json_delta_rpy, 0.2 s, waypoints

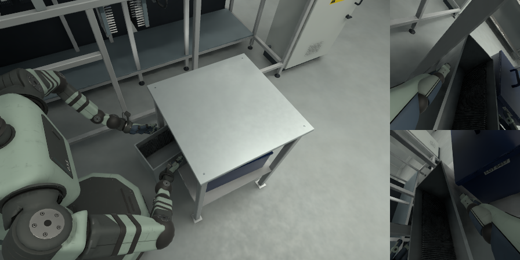R 439 79 177, 0 99 -12, 79 -8 -61, 25, tips 46 87 63, 22 120 81, 4 129 86, -14 122 82. L 414 200 182, 41 -91 -11, -69 -39 61, 25, tips 46 -87 62, 23 -121 81, 4 -129 86, -15 -121 82. Camera 296 -414 1172, 27 47 -84, 89 -46 3

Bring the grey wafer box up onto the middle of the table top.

{"right": {"position": {"x": 13.8, "y": 14.0, "z": -3.7}, "rotation": {"roll": -0.6, "pitch": 0.3, "yaw": -2.5}, "thumb": {"thumb_x": 0.6, "thumb_y": 0.0, "thumb_z": 0.1}, "index": {"index_x": 0.7, "index_y": 0.8, "index_z": -0.2}, "middle": {"middle_x": 0.1, "middle_y": 0.0, "middle_z": -0.1}, "ring": {"ring_x": 0.0, "ring_y": 1.0, "ring_z": -0.7}}, "left": {"position": {"x": 16.5, "y": -3.7, "z": -4.4}, "rotation": {"roll": 0.4, "pitch": 0.9, "yaw": 0.6}, "grip": 0.30, "thumb": {"thumb_x": 0.7, "thumb_y": -0.4, "thumb_z": 0.3}, "index": {"index_x": 0.0, "index_y": 0.0, "index_z": -0.1}, "middle": {"middle_x": -0.2, "middle_y": -0.1, "middle_z": -0.3}, "ring": {"ring_x": 0.2, "ring_y": 0.3, "ring_z": 0.4}}}
